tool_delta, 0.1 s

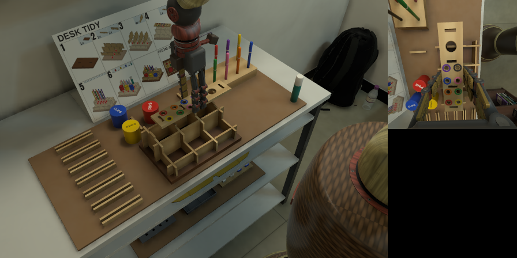R -13 667 733, 5 100 -3, 61 -6 -79, 57. Base. Camera 1604, -1 74 68, 100 1 0

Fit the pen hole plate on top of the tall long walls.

R470498499500499500491 B500500500
